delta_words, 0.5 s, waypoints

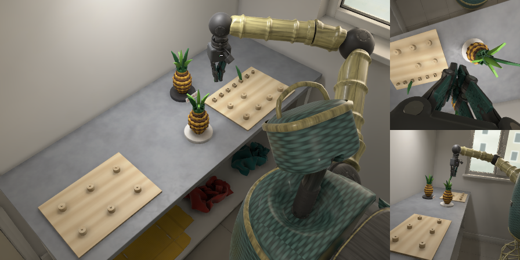R 85 934 1177, -1 100 3, -97 0 -25, 4. Base. Camera 1997, 0 73 68, 100 1 0

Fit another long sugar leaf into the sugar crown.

R left 20 up 2 near 68 tipnear 1 ccw 37 tipright 1 close 3 B500500500
